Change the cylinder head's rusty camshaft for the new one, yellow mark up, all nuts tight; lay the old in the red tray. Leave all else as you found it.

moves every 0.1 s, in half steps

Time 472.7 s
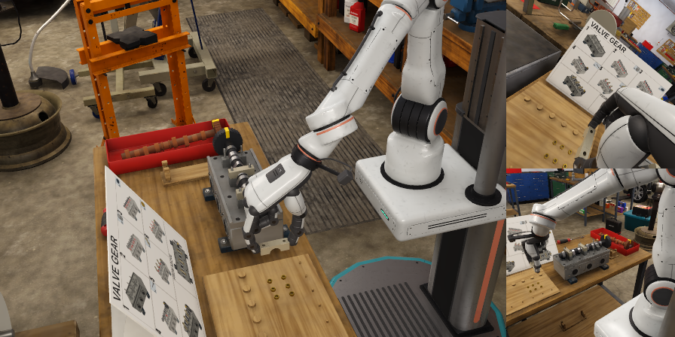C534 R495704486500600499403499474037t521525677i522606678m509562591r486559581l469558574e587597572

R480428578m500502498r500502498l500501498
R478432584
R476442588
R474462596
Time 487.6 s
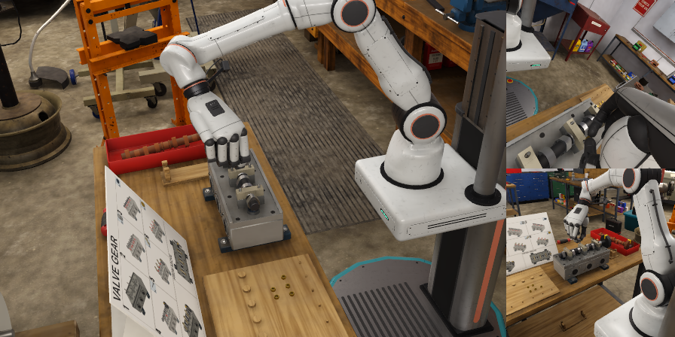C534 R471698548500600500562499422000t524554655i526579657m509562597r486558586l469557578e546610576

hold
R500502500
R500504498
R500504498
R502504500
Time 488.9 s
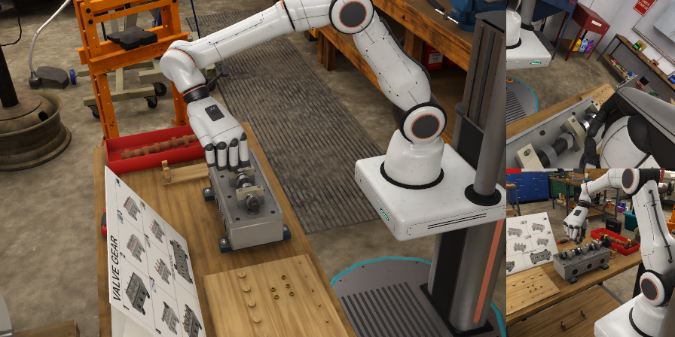C534 R470701547500600500562499422000t524554655i526578656m509562597r486558586l469557578e545611576

R500500502500536502500t500504498i501496498m500500498r499501498l501501498
R502498504500562500500m500500496r500501497l500501497
R502498504500584500500t500505498i500495498m500500496r500501496l500501497
R502498504498594502500t500506497i500494497m500500496l500501497
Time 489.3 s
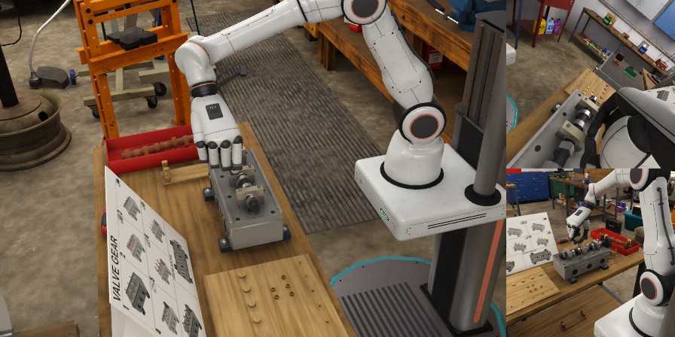C534 R470701547501600501524500403000t524554655i527578656m509563593r486559583l469558575e554606579

R502498506498594504500t501507497m500501497r499501497l500501497
R504498504500592504500t501508496i501493496m500501497r499502498
R504498504500588504500t502509496i502492496
R504498502500580506500r500501499
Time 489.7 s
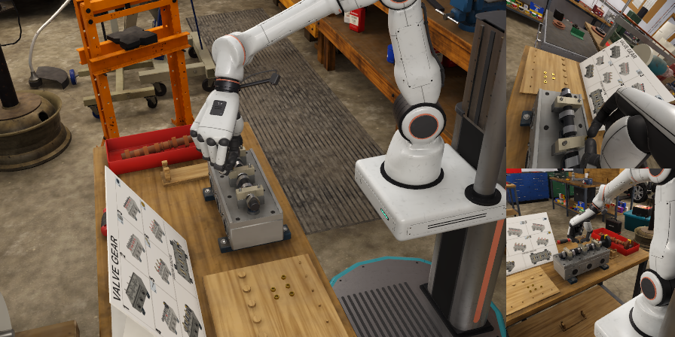C534 R470701548502600500456501410000t523554655i526578656m509564589r485561580l469559573e574599579

R504498500500572506500
R506498498500562504500
R504498498500554502500
R504498498502548502500
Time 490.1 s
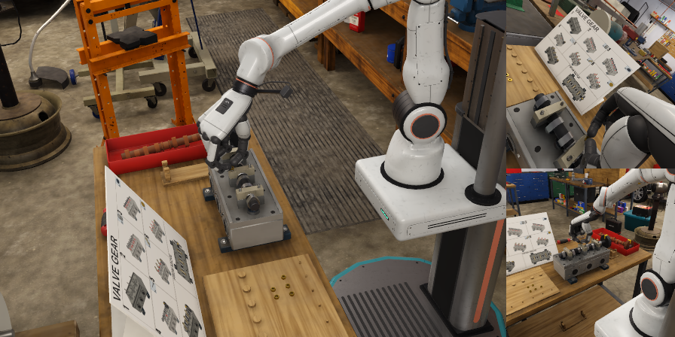C534 R470701549501600499419500441000t523553655i527577656m509564589r486561580l469559572e588597579

R504500498502544502500
R504500496502540502500
R504500496502536502500
R504500496502536502500
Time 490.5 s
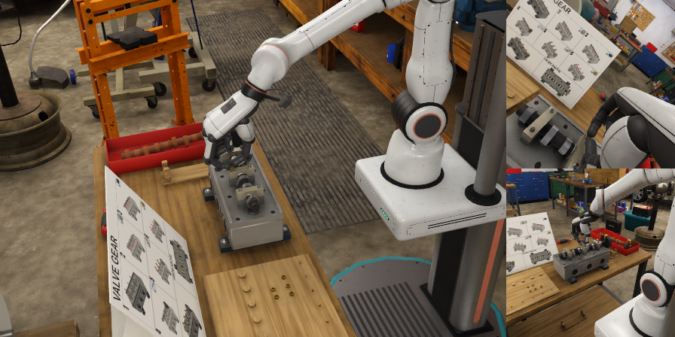C534 R471701549500600499405500469000t523554655i527578656m509564589r486561580l469559572e594597579

R502500496500534500500
R502500496500534500500
R502500498502536500500
R502498498502538500500
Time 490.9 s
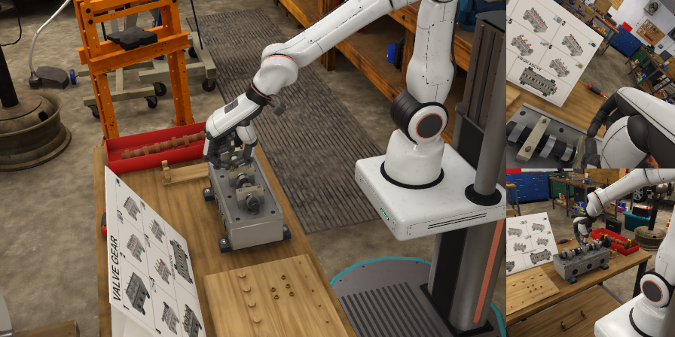C534 R471701550500600499400500495000t522554655i527578657m509564589r486561580l469559572e596597579

R502498496502544500500
R502500496502548500500
R502500496502554500500
R502500496502568500500
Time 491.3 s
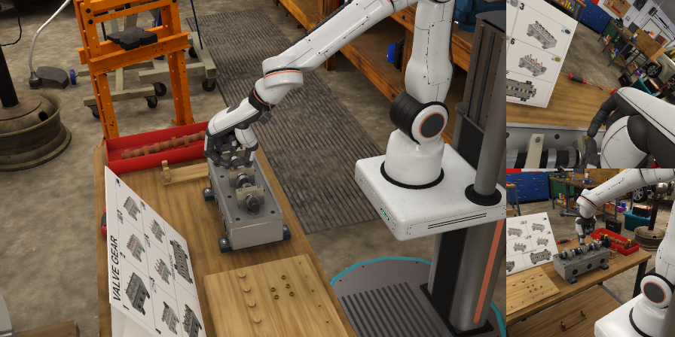C534 R471701550500600499405501531000t522554655i527578657m509564589r486561580l469559572e593597579

R502500494502578500500
R502500494502582500500
R502502492502586498500
R502502492502586498500
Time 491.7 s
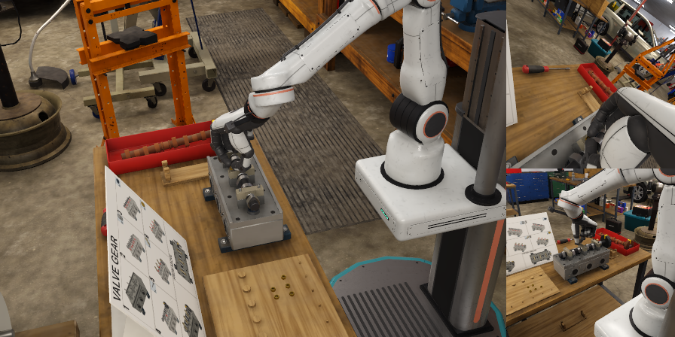C534 R472701549499600499441501580000t523554655i527578657m509564589r486561580l469559572e580598572

R500502492502590498500
R498502494500592498500
R498502494500596498500
R498502494500600496500
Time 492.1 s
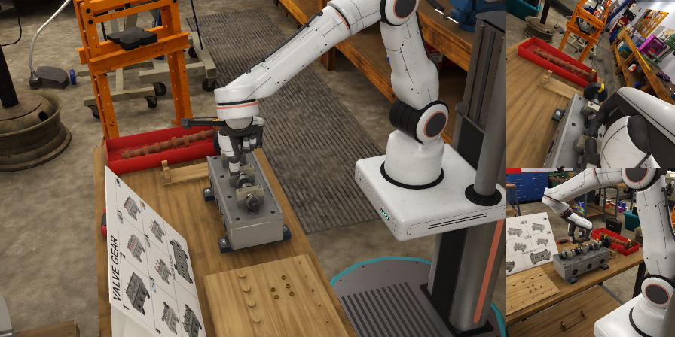C534 R473701548499600499497501600000t523555655i527579657m509564589r486561580l469559572e562604562

R496502496500602496500
R496502496500604498500
R496502498498604500500
R496502498498602500500t504508496i501491495
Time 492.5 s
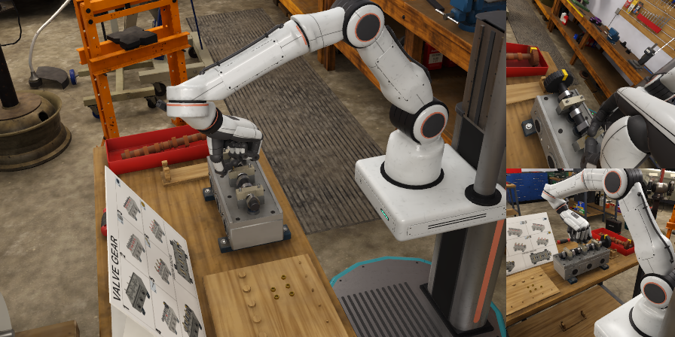C534 R472701547499600500568500573000t523555655i527579657m509564589r486561580l469559572e544614559

R496502500498602498500
R496502500498600498500
R496502502498600500500
R498502504496594500500
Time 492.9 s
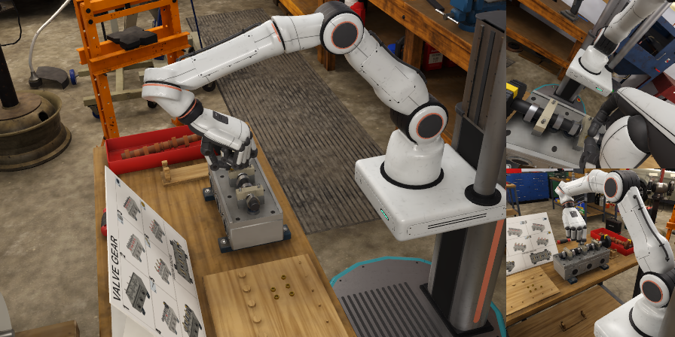C534 R471701547500600501600500496000t525555655i526579657m509564589r486561580l469559572e536618565

R500502504496584502500
R500502504496552502500
R502500504
hold
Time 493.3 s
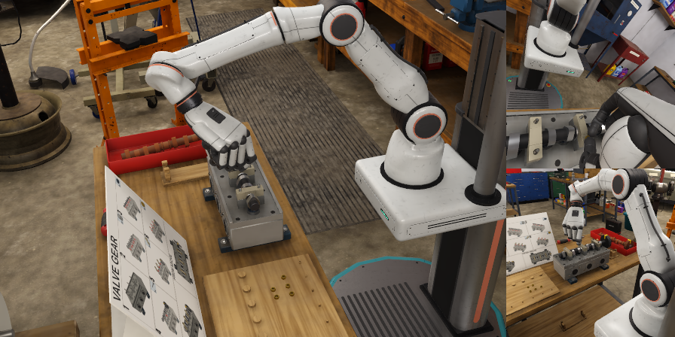C534 R471701547500600500590500456000t525554655i526579656m509564589r486561580l469559572e538616571

hold
R502500502498490500500t501504498i501496498
R504500502500478500500t500500499i500499500
R504500502500450500500t500499500i500501500
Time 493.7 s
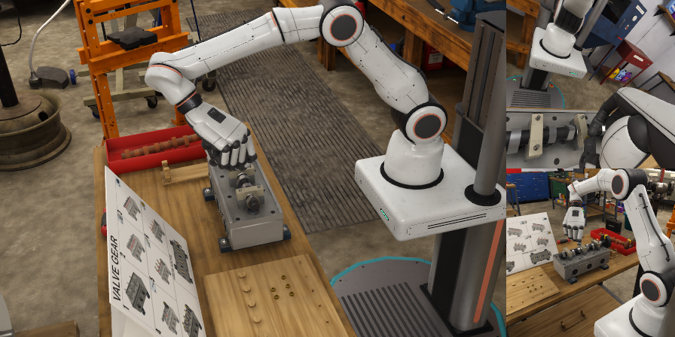C534 R471701547500600499593500464000t525554655i526579656m509564589r486561580l469559572e538617570

R504500502500424500500t500498500i500502500
R504502502502406500500t500497500i500503500
R504500500502398500500t500496500i499503500
R504500500502394500500i499503500
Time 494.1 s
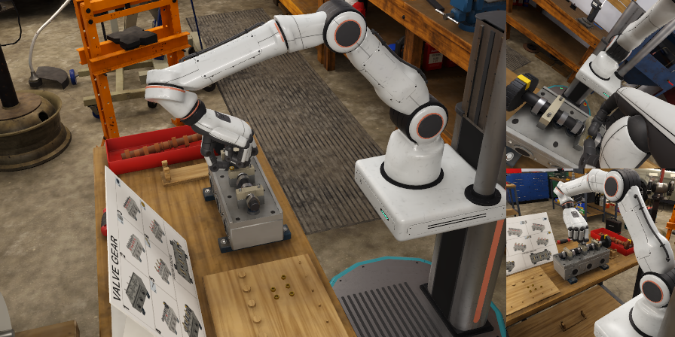C534 R471702547499600498596501529000t525551655i526582657m509564589r486561580l469559572e539617563

R504500502504394500500m500499502r500499502l500499502
R506498502504394500500m500499508r500498506
R504496502504394500500m500499508r500498505l501498507
R504496504504396500500m499500509r500498509l501499504
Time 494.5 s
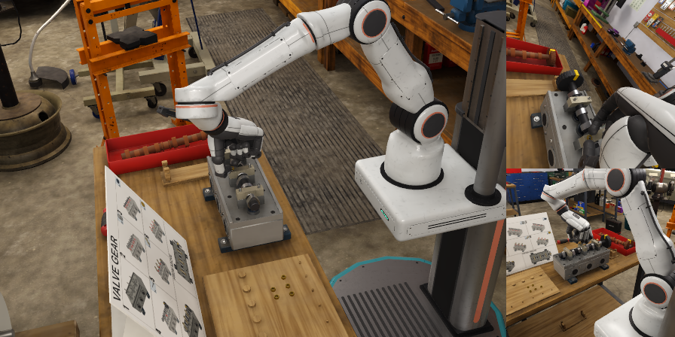C534 R472702547500600499545501589002t525549655i525584657m509562596r486559585l468558575e551610559

R504498504502396500500m500500503l502497505
R502496504500398502500t499500500m500500503r500499507l501498504
R502496504500404502500m500500503r500500503l501498504
R502496504500408502500r500500503
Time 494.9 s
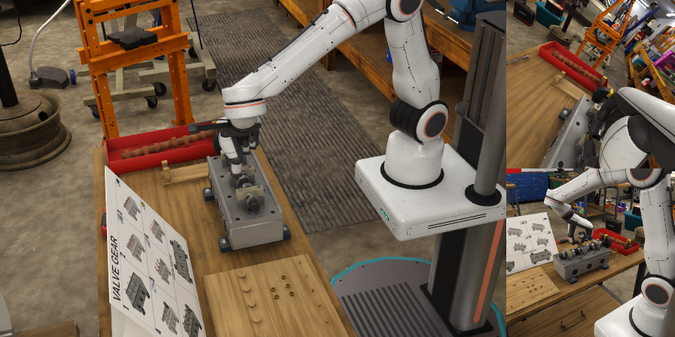C534 R472702548501600499470501595002t524549655i525584657m509562600r486557592l470555582e570601566

R500496504500408502500m500500503l501500502
R500494506498412504500m500500503
R500494506498414504500m500500503l500501502
R498494504498422504500
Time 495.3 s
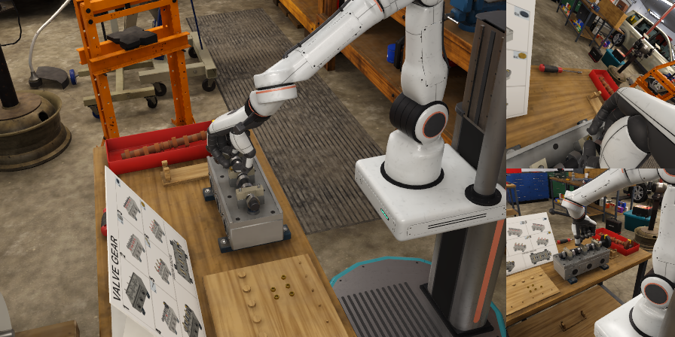C534 R472702549501600500417501556002t524549655i525584657m509562604r486557594l470555584e587597576

R498496502498430502500
R498496502498440502500
R498496504498448502500
R500498504498454502500
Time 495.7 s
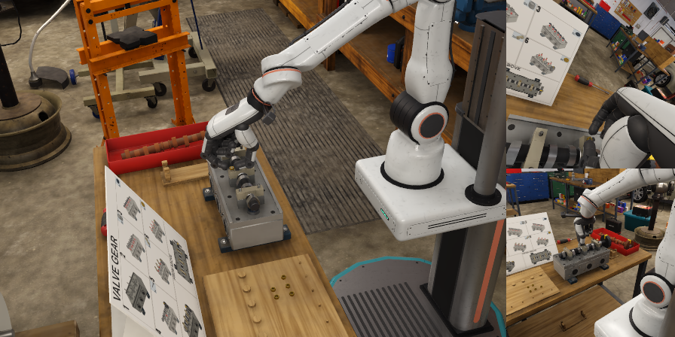C534 R471702549501600501401501511002t524549655i525584657m509562605r486557594l470555585e594597579

R500498502496460502500
R500498502496464502500
R498498502498466502500
R498498502498466502500
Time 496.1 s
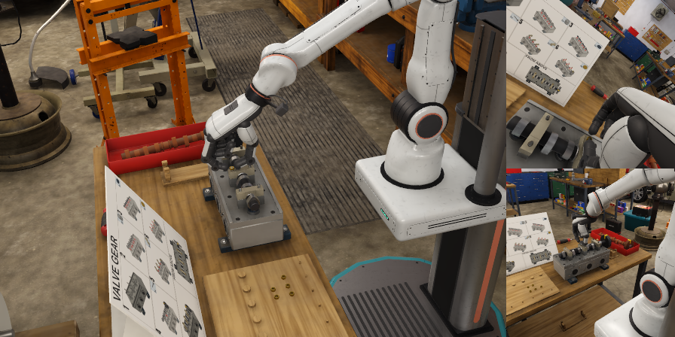C534 R471702549500600501402500482002t524549655i525584657m509562605r486557594l470555585e595597579

R500498500498466500500
R500498500498464500500
R500498500498462500500
R498498502498458500500
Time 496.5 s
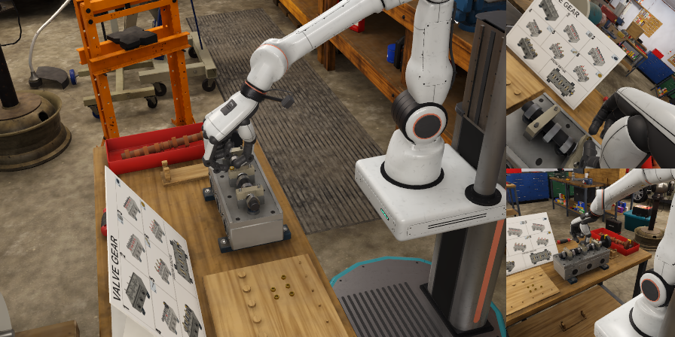C534 R471702549500600501410500456002t524549655i525584657m509562605r486557594l470555585e592597579

R498498500498456500500
R498498500498450500500
R500498500498444498500
R498498500498434498500
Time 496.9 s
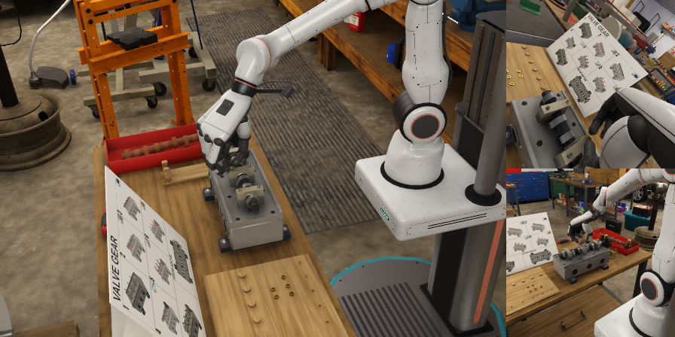C534 R470701549499600501434500425002t524549655i525584657m509562605r486557594l470555585e584597579

R498500500496426498500
R500500500498418498500
R500500500498412496500
R500500498498408496500
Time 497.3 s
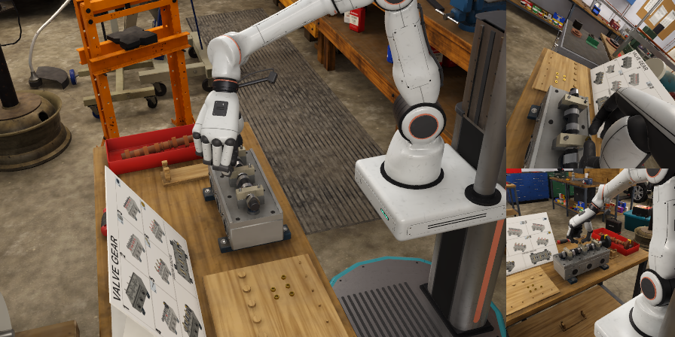C534 R470701548498600500489500401002t524549655i525584657m509562605r486557594l470555585e566601579

R502502498500406496500
R502502498500426496500
R500500500500466494500
hold
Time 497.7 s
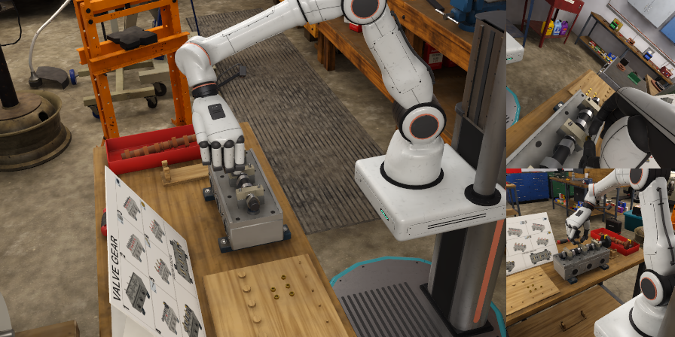C534 R470702547499600499539500408002t524549655i525584657m509562605r486557594l470555585e552607578

R502498502500500498500
hold
hold
R502498500500502498500t500505500i500495500
R502498500500506500500
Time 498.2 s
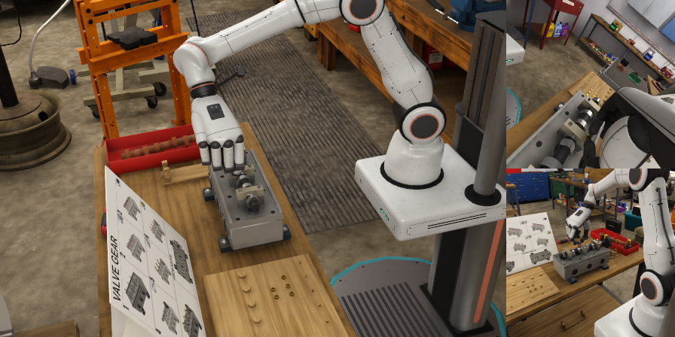C534 R470702548500600499539499408001t524550655i525584657m509562605r486557594l470555585e551607578

R502498502500512500500i500495500
R504498502500520500500t501499500i501495500
R502498502500532500500i500499500
R502498502500544500500t501503498i501497498m500500499r500500498l501500499
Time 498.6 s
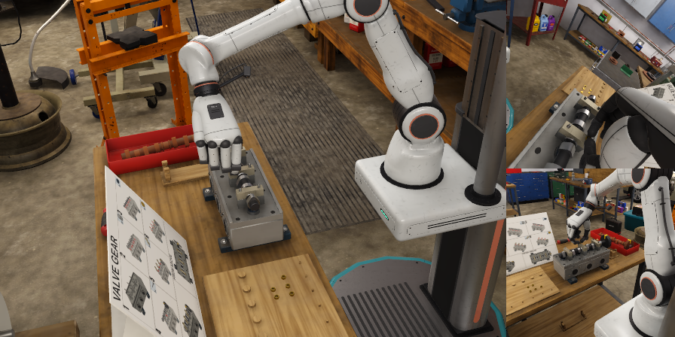C534 R470702548501600500524499403000t525552655i526579657m509562605r486557594l470555585e554606579

R502498504500564502500t500503498m500500497r500500496l501501497
R504498504500582502500t500504499i501496498m500500496r500500496l501500496
R504498504500590504500i500497499m500500496r500500496l500501497
R504498504500588504500t501504499m500500497r500501497l500501497
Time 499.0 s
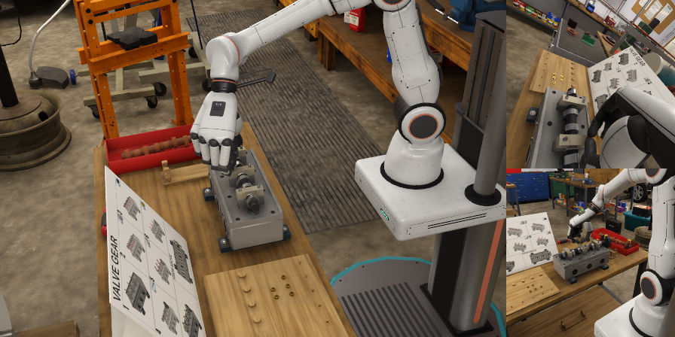C534 R470702548501600500468500405000t524553654i527578656m509562601r486557590l470556581e570600579

R504498502500578504500i500496498m500500497r500501497
R504498502502570504500t501505498i501495498m500500497r500501497l500501498
R504498500502562504500t501506498m500501497r500501497l500500498
R504498500500552504500t501507497i501494497m500501497r500501497l500500498
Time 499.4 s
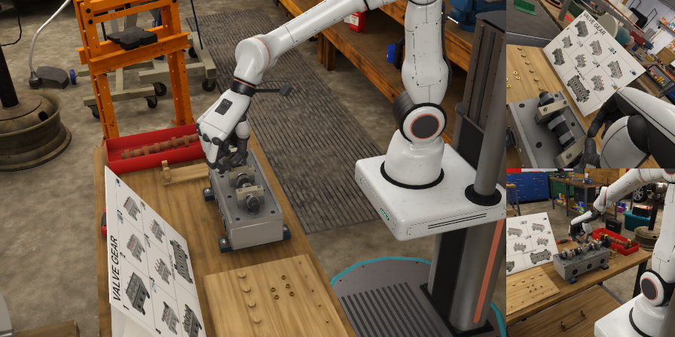C534 R470702549501600499423500436000t524553655i526578656m509562597r486558586l469557578e586597579

R504500500500546502500
R504500498502540502500t502509496i501493496m500500497r499501498l501501498
R504500498502538502500
R504500498502536502500t502510496i501492496m500500497r500501497l500501498
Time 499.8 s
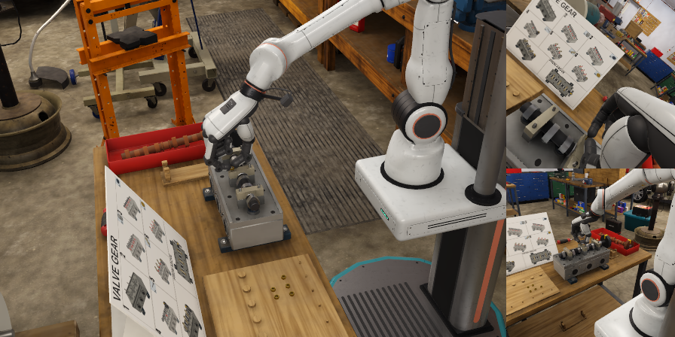C534 R471702549500600499407500464000t524554655i526578657m510563594r486559584l469558576e593597579

R504500498502534500500t503510495i502491495m500501497r500501497l500501498
R502500498502534500500
R502500498502534500500t503511495i502490495m500501498r500501498l500501498
R502500498502534500500
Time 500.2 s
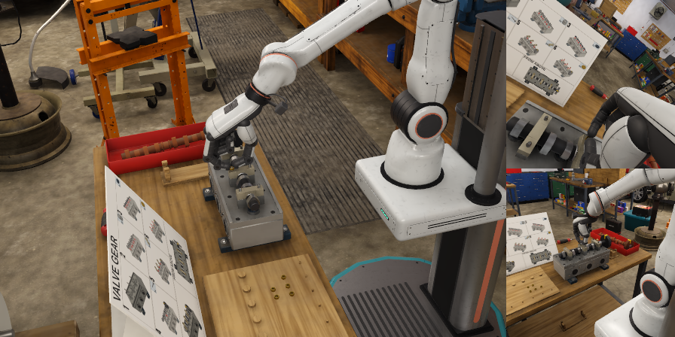C534 R471702550500600499401500489000t524554655i526578657m510564591r486560581l469559574e596597579

R502500498502538500500
R502500498502544500500
R502500498502548500500
R502500498502554500500
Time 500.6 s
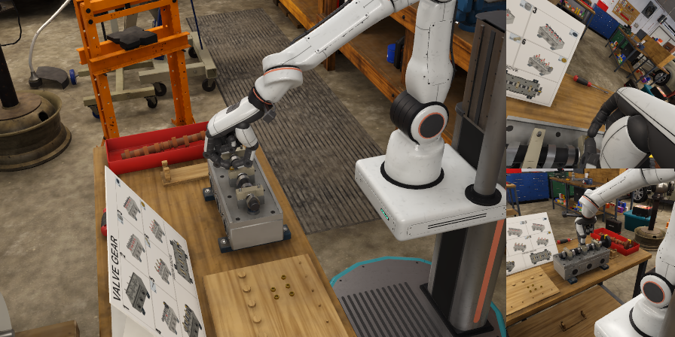C534 R471702550500600499402501522000t524554655i526578657m510564590r486561580l469559573e594597579

R504500496502566500500
R504502496502578500500t503511494m500500499r499501499l501500499
R504502494502582500500
R502502494502584498500
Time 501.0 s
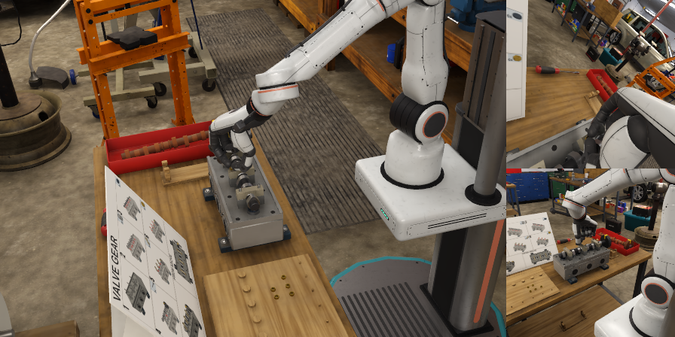C534 R472702549499600499429500571000t524554655i526578657m510564590r485561580l469559572e584597574

R502502494502586498500
R502502494502590498500
R500502494500592498500
R498502494500596496500
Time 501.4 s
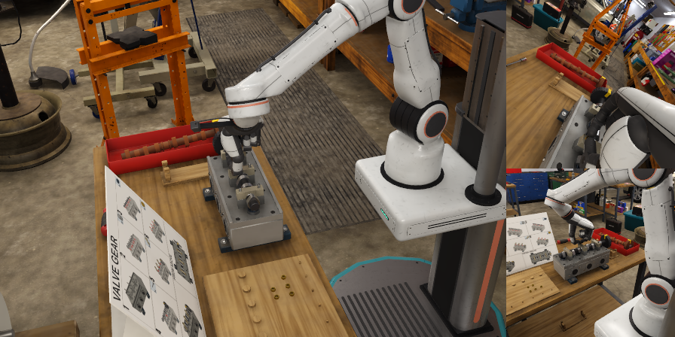C534 R473702549499600499489500599000t524554655i526578657m510564589r485561579l469559572e567602564

R498502494500600496500
R498502496500600498500
R496502496500602498500
R496502498498602498500
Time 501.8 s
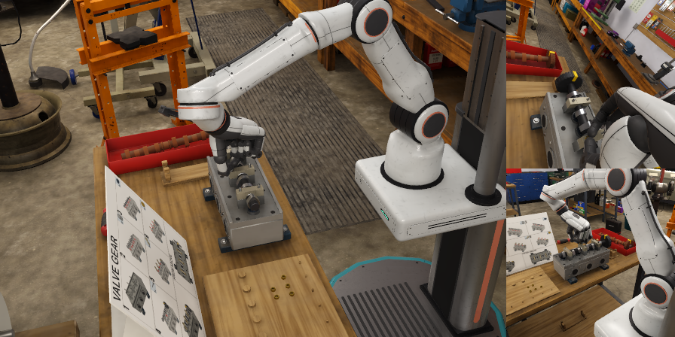C534 R473701547499600500561500579000t524554655i526579657m510564589r485561579l469559572e548612559

R496502500498602500500
R496502500498602500500
R496502500498598500500
R498502502496596500500
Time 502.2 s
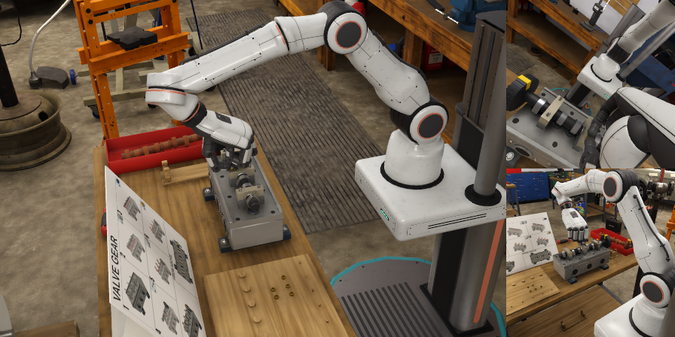C534 R472701547499600501599500514000t525554655i526579657m510564589r485561579l469559572e537618563

R498502502496592500500
R498502504496584500500
R500502504496552500500
R502502504496518502500
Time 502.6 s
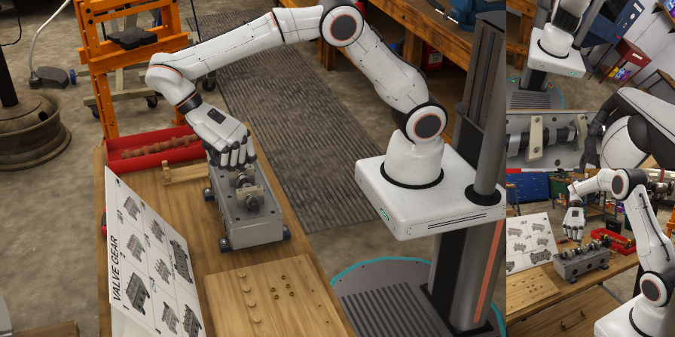C534 R471702547501600500591499458000t524554655i526578657m510564589r485561579l469559572e538616571

R502502502498502502500
hold
R502498502500500500500
hold
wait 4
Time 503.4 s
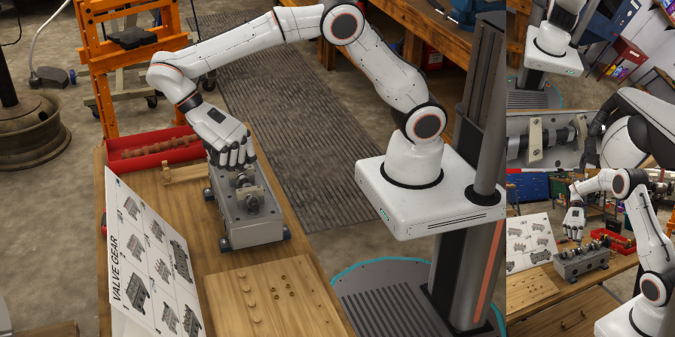C534 R471701547500600500590500456000t524554655i526578657m510564589r485561579l469559572e538616571

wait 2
R502498502500498500500i502490495
R502500502498490500500t501505498i501495498
R502500502498478502500t500499500i499500500r501500500l499500500
R504500502500450502500i500501500
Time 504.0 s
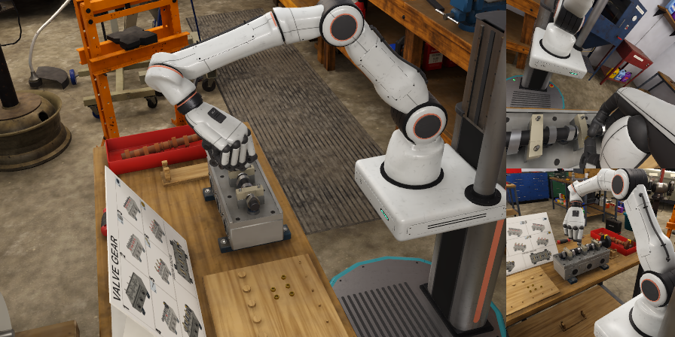C534 R471701547500600499593500464000t524554655i526578657m510564589r486561579l468559572e538616570

R504500502502422500500t500498500i500502500
R504502500502408498500t500497500i500503500
R504502498502400498500t500496500i499504500
R506500500502396500500i499504500r499500500l501500500
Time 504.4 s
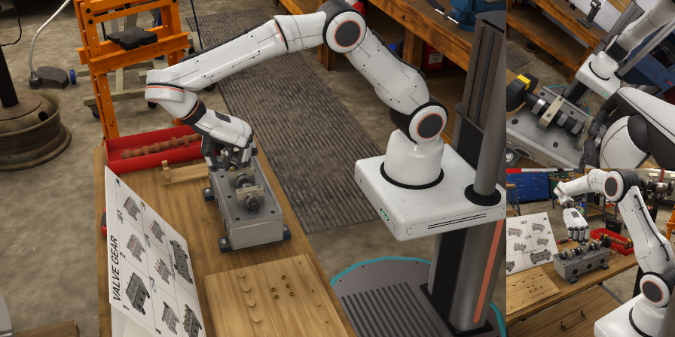C534 R472702547500600498596501529001t524551655i526582657m510564589r486561580l468559572e539617563

R506498500504394500500m500499502r499499501l501499501
R504498502504392500500m500499507r499499502l501500502
R504498502502394500500m499499508r500497509l501499506
R504498502502394500500m499500509r500498506l501498505
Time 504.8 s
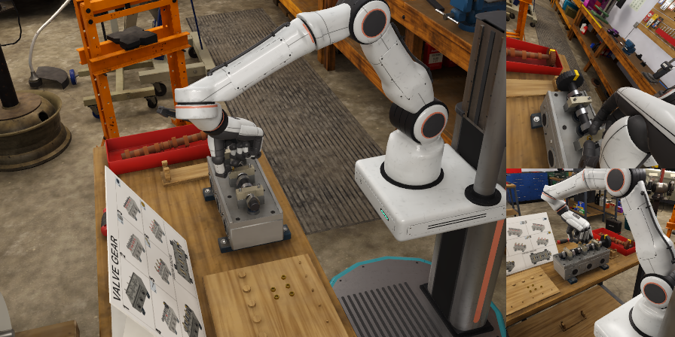C534 R472702548501600498545501589003t524549655i525584657m509563595r486560583l468559574e551610559

R504496502502396502500m500500504r501496507l501498504
R502496504502398502500i500499499m500500503r500498505l502497505
R502496504500402502500m500500503
R502496504500406502500r500500503l501498504
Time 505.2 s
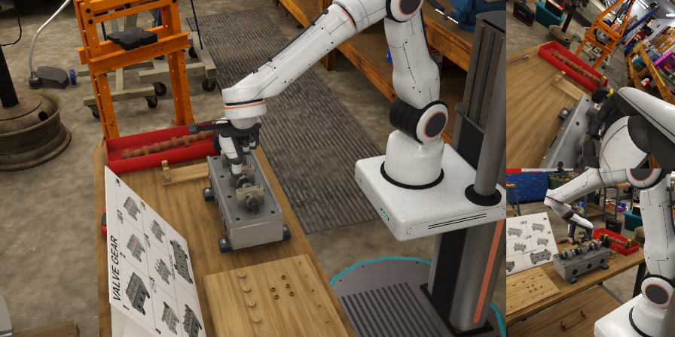C534 R472702548501600499470501595003t524549655i525584657m509562600r486556591l470555581e570601566

R502496504500410504500m500500503r500501502l500500503
R500496504498412504500m500500503r500501502
R498494504498414502500
R498494504498422502500m500500503
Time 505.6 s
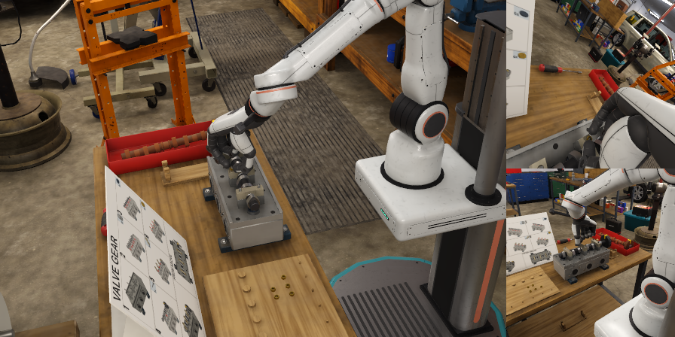C534 R472702549502600500417501556002t524549655i525584657m509562604r486557593l470555584e587597576

R498496502498430502500
R500498502498438502500
R500498502498446504500
R500496502496454504500
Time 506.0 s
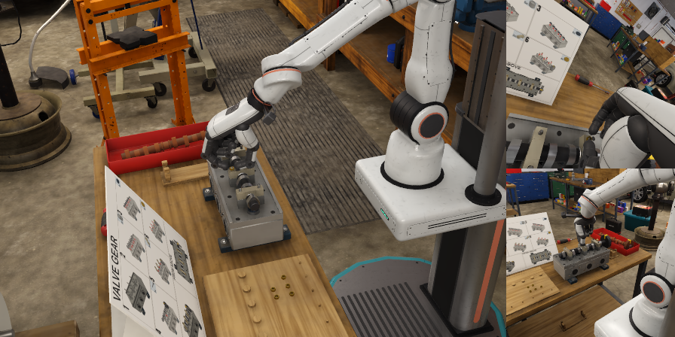C534 R471702549501600501401501511002t524549655i525584657m509562606r486557594l470555584e594597579

R500496500496460502500
R500498500498464502500
R500500500498466500500
R498498502498466500500
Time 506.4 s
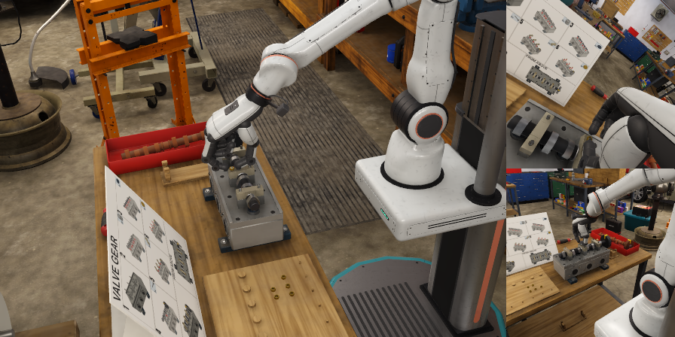C534 R471702549500600501402501482002t524549655i525584657m509562606r486557594l470555584e595597579

R498498500498466500500
R500498500498466500500
R500498500498462500500
R498498500498458500500
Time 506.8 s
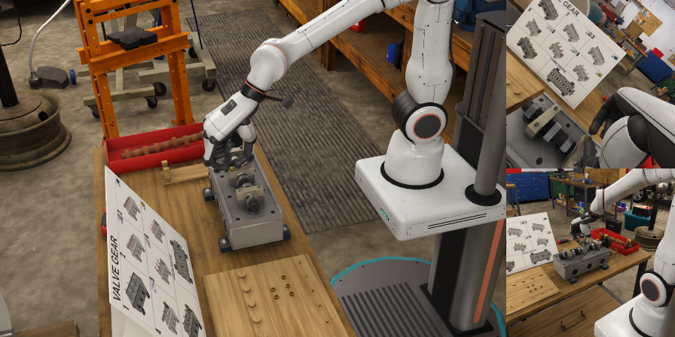C534 R471702549500600501410501456002t524549655i525584657m509562606r486557594l470555584e592597579

R498498500498454500500
R498498500496450500500
R500498500496444500500
R500500500498434498500
